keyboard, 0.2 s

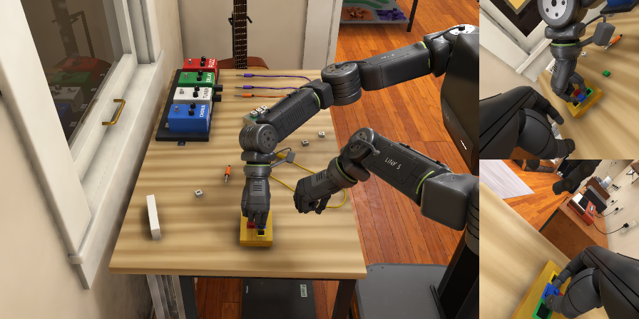R 42 765 705, 0 100 1, -6 1 -100, 5, tips 12 26 104, 14 48 105, 6 37 55, -8 34 49, -18 34 45. L 141 674 660, 0 100 0, 100 0 -9, 13, tips 12 -21 105, 13 -57 105, 6 -37 62, -8 -34 55, -18 -33 50. Base. Camera 801, -1 63 78, 100 1 0

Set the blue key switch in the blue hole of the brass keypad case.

R> thumb 1 -4 1 index 0 3 1 middle 0 0 1 little 0 -1 0 L> x1
